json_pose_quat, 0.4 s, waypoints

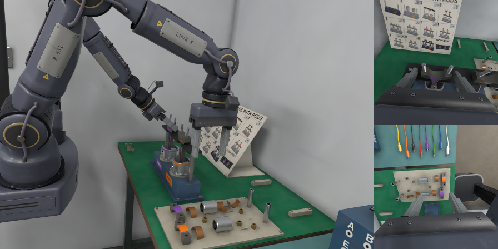R 481 -331 244, 0 0 -100, -100 0 0, 68. L 526 84 198, 77 -1 -64, -2 -100 0, 92. Base. Camera 152 -910 484, 40 88 -25, 92 -38 10
{"right": {"position": [0.481, -0.331, 0.244], "rotation": [0.001, -0.707, 0.707, 0.001], "gripper": 0.068}, "left": {"position": [0.526, 0.084, 0.198], "rotation": [0.002, 0.906, -0.007, 0.423], "gripper": 0.092}, "base": [0.000, 0.000, 0.000]}

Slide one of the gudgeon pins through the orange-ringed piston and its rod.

{"right": {"position": [0.481, -0.332, 0.244]}, "left": {"position": [0.504, 0.091, 0.228], "rotation": [0.005, 0.908, -0.020, 0.419]}}
